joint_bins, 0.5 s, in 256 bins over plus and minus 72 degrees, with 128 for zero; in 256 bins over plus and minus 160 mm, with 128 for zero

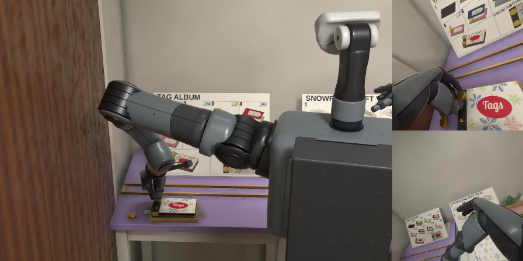R joints 17 45 8 127 -111 69 -113, 489 -92 1213, 12 85 -50, 99 -15 -1, 96, tips 17 -13 122, 29 106 123, 6 107 125, -18 107 121. L joints 31 105 -72 99 -130 28 -100, 430 545 851, 0 0 -100, -80 -60 0, 13, tips 14 -35 122, 26 -71 126, 6 -57 122, -14 -42 57. Torso joints 702. Base. Camera -1015 39 1787, 88 23 -42, 25 -97 -1

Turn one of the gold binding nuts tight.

128 128 128 128 128 128 128 255 128 128 128 128 128 128 128 128 128 128 128 128 128 128 128 127 130 129 126 97 129 137 129 129 122 127 128 113 130 128 129 134 128 128 128 128
